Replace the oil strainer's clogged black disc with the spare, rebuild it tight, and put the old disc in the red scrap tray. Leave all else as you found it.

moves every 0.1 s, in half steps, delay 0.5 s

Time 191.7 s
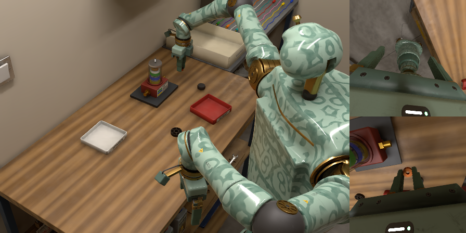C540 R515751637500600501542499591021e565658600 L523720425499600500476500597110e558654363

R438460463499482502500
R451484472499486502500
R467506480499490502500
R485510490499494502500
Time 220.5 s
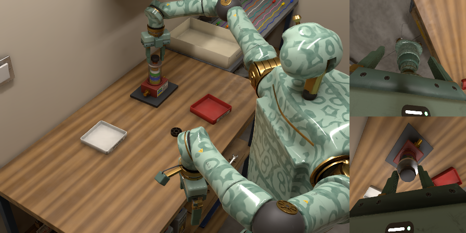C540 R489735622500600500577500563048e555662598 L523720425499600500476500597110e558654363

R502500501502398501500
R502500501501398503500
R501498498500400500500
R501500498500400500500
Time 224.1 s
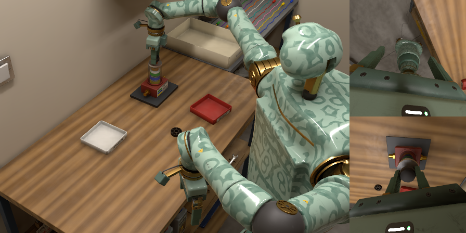C540 R490736622500600501540499592036e556662598 L523720425499600500476500597110e558654363

R501498498497600501500
R501498498500602500500
R501498498500602500500
R501498498498600499500
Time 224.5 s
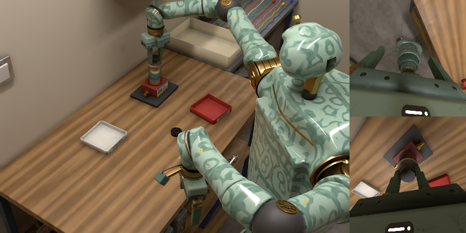C540 R490736622500600501593499538036e556662598 L523720425499600500476500597110e558654363

R503498499498600499500e502502501
R503498499498602499500
R501498498498602499500
R501498498498602499500
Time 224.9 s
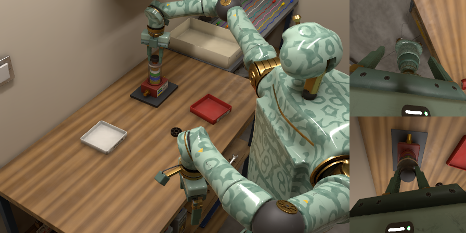C540 R490736622500600501588501453036e556661598 L523720425499600500476500597110e558654363

R501498498497600498500
R501498498497594498500
R501498498497560501500
hold
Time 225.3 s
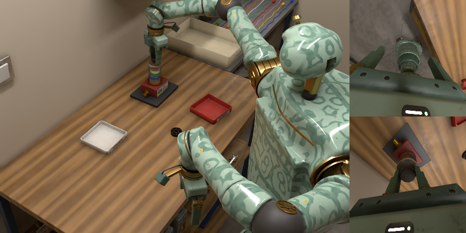C540 R490736622499600501531501405036e556661598 L523720425499600500476500597110e558654363

hold
hold
R501498498497484501513
R501498498497462501500
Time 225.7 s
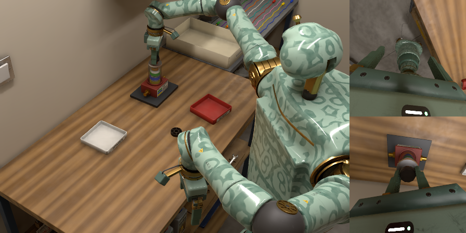C540 R490736622500600501471501404036e555660597 L523720425499600500476500597110e558654363

R500498500499432502500
R502500501499406502500
R502500501499396502500
R500500500502394501500
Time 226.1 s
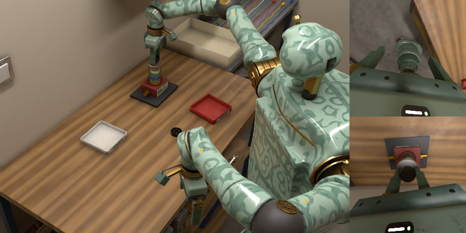C540 R490736622500600501472501404041e555660597 L523720425499600500476500597110e558654363

R501498498502394501500e504508505
R501498498502394501500
R502500501502394501500
R502500501500394500500
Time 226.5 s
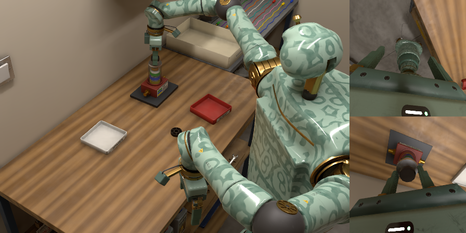C540 R490736622500600500535500406049e555661598 L523720425499600500476500597110e558654363

R500498500500394500500
R500498500501394503500
R502500501501392503500
R503500499502392501500
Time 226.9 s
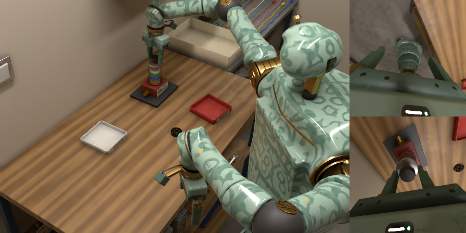C540 R490736622500600500587500452049e556662598 L523720425499600500476500597110e558654363

R501500498502394501500
R500498500500394500500
R500498500500394500500
R500500500502394501500
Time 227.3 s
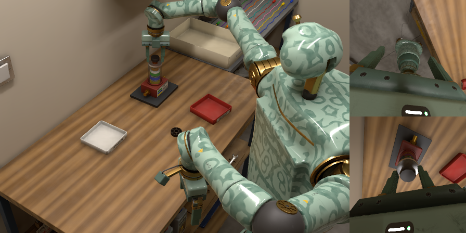C540 R490736622500600500595500530049e556663599 L523720425499600500476500597110e558654363

R500500500501394503500
R501498498499394502500
R501498498500394500500
R502498501502394501500
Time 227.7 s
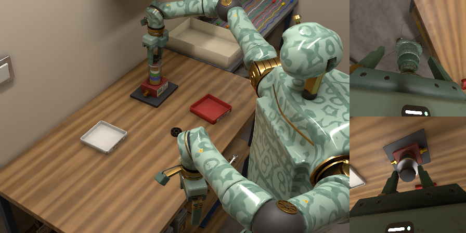C540 R490736622500600500543500590049e556663599 L523720425499600500476500597110e558654363

R502498501502394501500
R500500500500394500500e502508501
R501500498500394500500
R502500501499400502500
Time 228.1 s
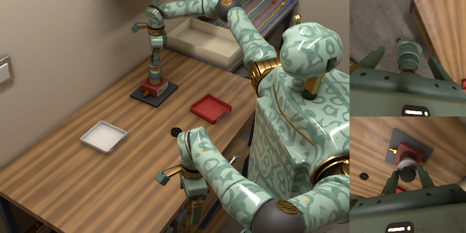C540 R490736622500600500455500590049e556663599 L523720425499600500476500597110e558654363

R500498500499438502500
R501498498500480500500
hold
hold
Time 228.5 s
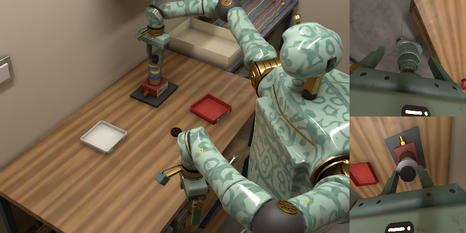C540 R490736622500600500404500530049e556664599 L523720425499600500476500597110e558654363

R502500501500516500475
R502500501500538500500
R500498500500568500500
R502498501500594500500
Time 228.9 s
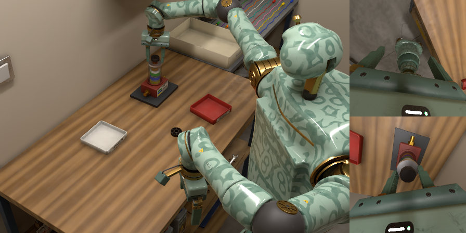C540 R490736622500600500400500502049e556664599 L523720425499600500476500597110e558654363

R502498501499604497500
R502498501499606497500
R503498499498608499500e501504503
R503498499498608499500
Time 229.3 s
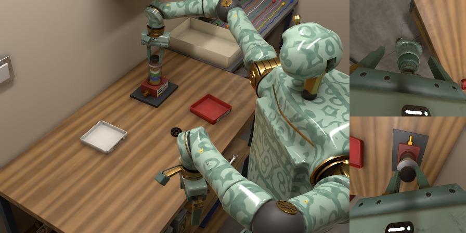C540 R490736622500600500405500531036e556663599 L523720425499600500476500597110e558654363

R503498499498608499500
R503498499497608498500
R503498499497606498500
R501498498497606498500
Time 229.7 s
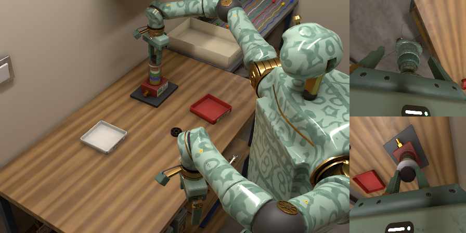C540 R489736622499600501447499585036e557663599 L523720424499600500476500597110e558654363

R501498498497608501500
R501498498497608501500
R501498498497608501500
R501498498497608501500e503504502
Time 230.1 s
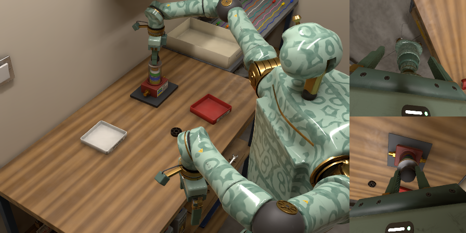C540 R489736622500600501526499596036e556663599 L523720424499600500476500597110e558654363

R501498498497608501500
R501498498497604501500
R501498498500584500500
R501498498500564500500
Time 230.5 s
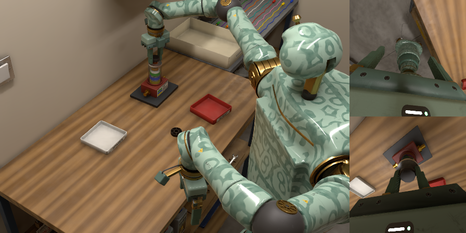C540 R490736622500600501588499547036e555662598 L522720425499600500476500597110e558654363

R501498498500556500500
R502498501500552500500
R501498498500480500500
hold
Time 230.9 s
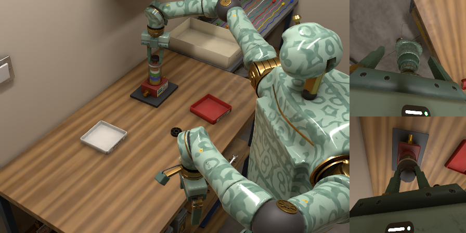C540 R490736622500600500596500471036e556662598 L523720425499600500476500597110e558654363

hold
hold
hold
R501498498500498500520
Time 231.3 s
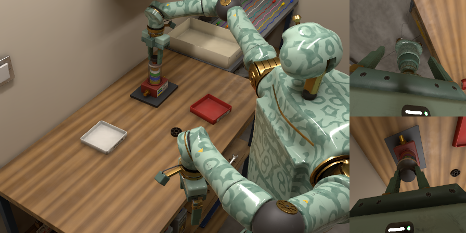C540 R490736622500600501586500448036e556662598 L523720425499600500476500597110e558654363

hold
hold
R502498501
hold
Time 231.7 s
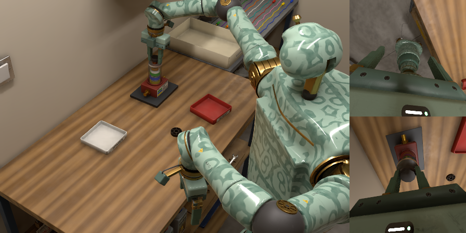C540 R490736622500600501589500454036e556662598 L523720425499600500476500597110e558654363

hold
hold
R500480500500500500511
R502464497500496500500
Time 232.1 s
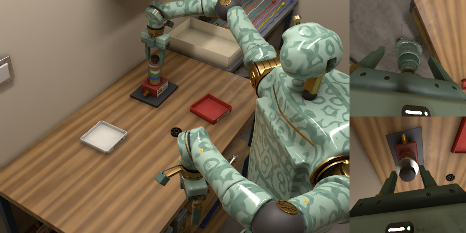C540 R490736622500600500589500455056e556662598 L523720424499600500476500597110e558654363

R507468478506474499500
R515484460512450496500
R523506438517428497500
R528524420520412499500
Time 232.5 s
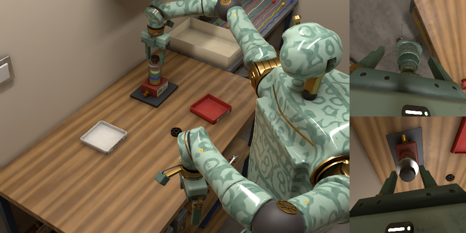C540 R489733622500600501589500455067e556661598 L523720425499600500476500597110e558654363

R529534414522406503500
R531538415520404506500
R530544412518404510500
R530546412518406512500
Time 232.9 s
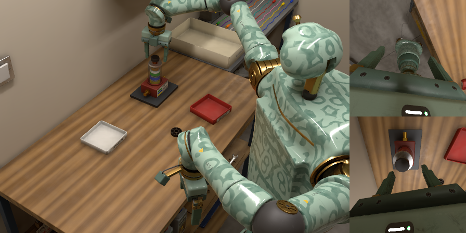C540 R493732611500599511600501497067e560653597 L523720425499600500476500597110e558654363

R532548413516406516500e521498505
R532550413511404519500
R534552414505404521500
R535554415503404521500
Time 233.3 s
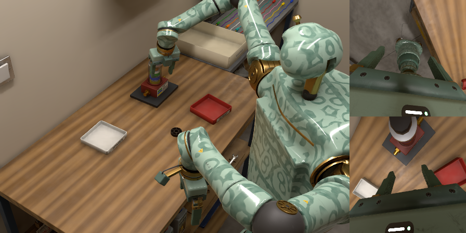C540 R500741592482596521576500565067e566647595 L523720425499600500476500597110e558654363

R533558419500404522500e523558530
R533560423497406522500e526574532
R528560437495414518500e518572527
R523556455493430514500e502560516
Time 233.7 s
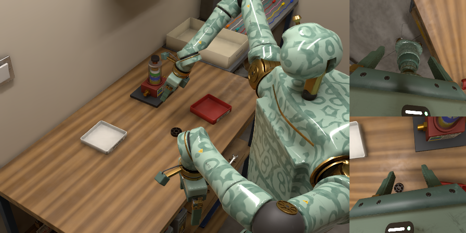C540 R506751576461591509522500598067e571649597 L523720425499600500476500597110e558654363

R513534477494460508500e496532507
hold
hold
R502500501500500500500
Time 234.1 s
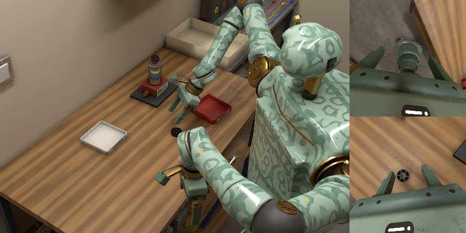C540 R513766558453583471447500585067e575664604 L523720425499600500476500597110e558654363

hold
hold
R500512500501500498490
R500526500
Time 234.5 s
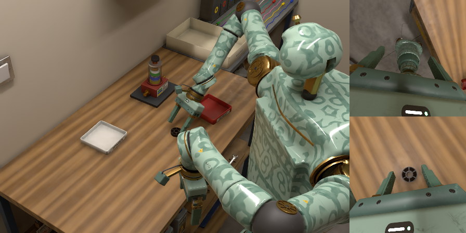C540 R514768556455582464438500578067e575668605 L523720424499600500476500597110e558654363

R500530500
R500524500e504530505
R501512498
hold
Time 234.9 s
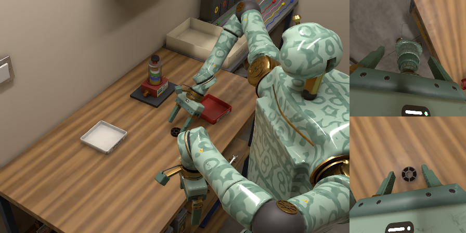C540 R514770556455582464438500578057e574669605 L523720424499600500476500597110e558654363

R501500498
hold
R500500500500500500472
hold
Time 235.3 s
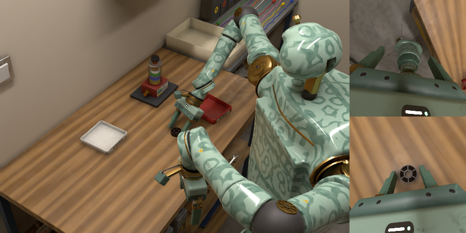C540 R514775556455582464438500578057e574674606 L523720425499600500476500597110e558654363

hold
hold
hold
hold
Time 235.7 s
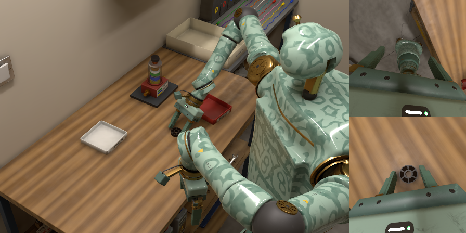C540 R514775556455582465438500578045e574675606 L523720425499600500476500597110e558654363

R502492501
R503482502
R517470514500496500500e519464496
R533464530499492502500e523440491
R548466547499488502500e511422483
R560476557498486499500e498422477
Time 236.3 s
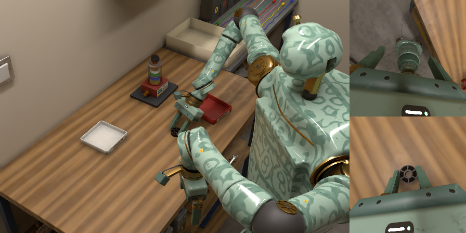C540 R514774556455582465438500578041e574674606 L523720425499600500476500597110e558654363

R561482563500486500500e500438478
R567488562500484500500
R567492565500484500500
R569496566500486500500
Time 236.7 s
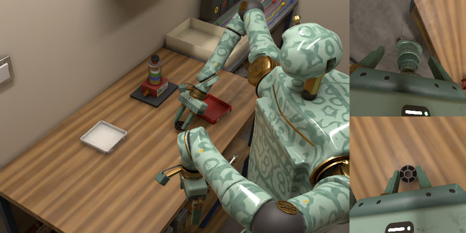C540 R523767564457582461432500574041e578662603 L523720425499600500476500597110e558654363

R567498565500486500500
R565498561500486500500
R558498554501486498500
R546500543501490498500
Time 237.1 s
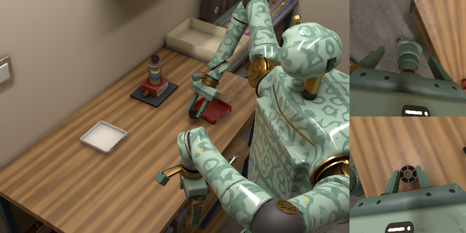C540 R535764576461582457425500566041e578651599 L523720425499600500476500597110e558654363

R525500524e508506503
R507500507500498500500
hold
hold
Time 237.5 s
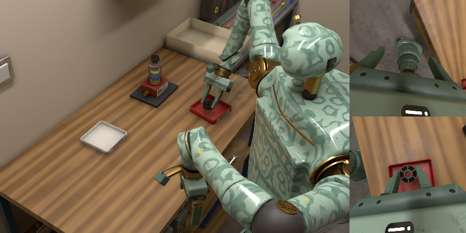C540 R550763591467582453418500557041e579649599 L523720425499600500476500597110e558654363

hold
hold
R501526498
R500550500
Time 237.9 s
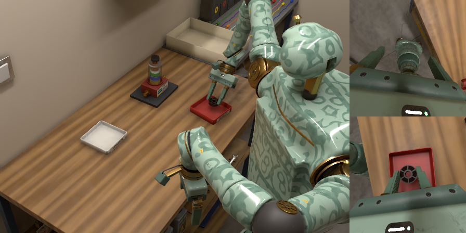C540 R552764593468582453417500556041e580650599 L523720425499600500476500597110e558654363

R499550502
R499536502500500500500
R503518499
hold
hold
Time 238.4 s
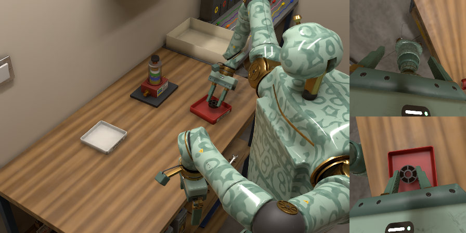C540 R553769593468582453417500556041e579655601 L523720424499600500476500597110e558654363

R500506500
R500506500501500498516
R500502500
R500496500
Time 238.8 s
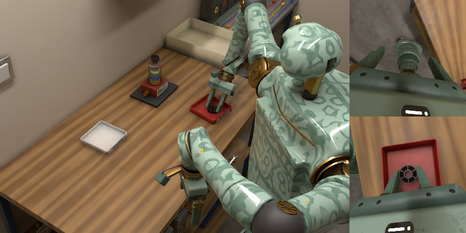C540 R552773593467582452417500556041e578659603 L523720424499600500476500597110e558654363

hold
hold
hold
hold
R500486500
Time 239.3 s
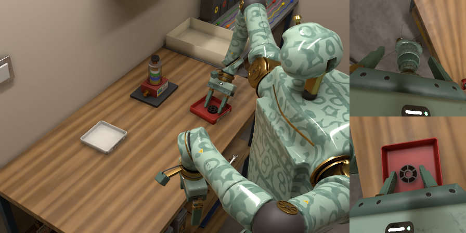C540 R552774593468582452417500556057e577659603 L523720425499600500476500597110e558654363

R500470500
R502460501
R500454500
R498436506499500502500e515450478
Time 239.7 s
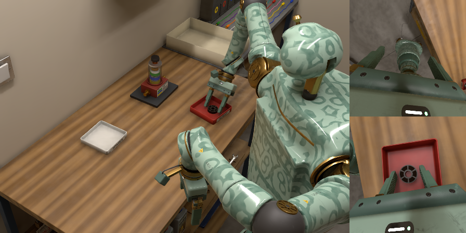C540 R553773593468582452417500556057e577659602 L523720425499600500476500597110e558654363

R494420515
R492414526e490440464
R488418533
R485428533
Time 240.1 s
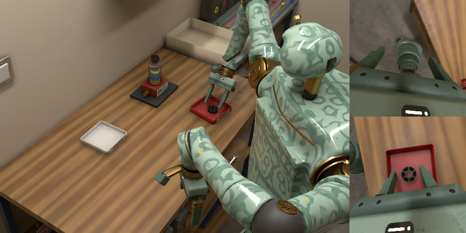C540 R552765593468582453417500556057e578652600 L523720425499600500476500597110e558654363

R487442530
R495468518
R498490506
hold
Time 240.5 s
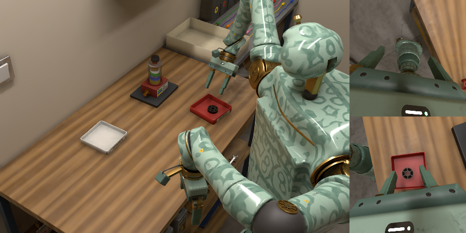C540 R550746599468582453417500556057e578639592 L523720424499600500476500597110e558654363

hold
hold
hold
hold
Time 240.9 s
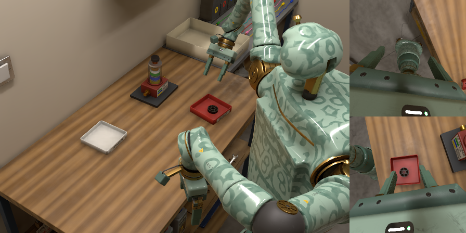C540 R549740602468582453417500556057e578635590 L523720425499600500476500597110e558654363

hold
hold
hold
hold
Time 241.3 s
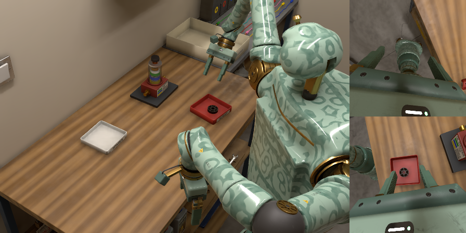C540 R549740602468582452417500556057e578635590 L523720425499600500476500597110e558654363

hold
hold
hold
hold
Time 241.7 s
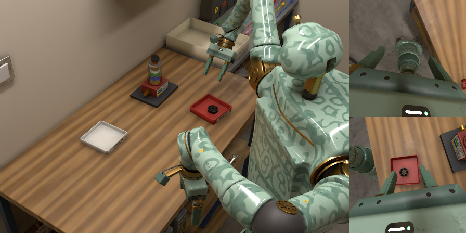C540 R549740602467582452417500556057e578635590 L523720425499600500476500597110e558654363

done
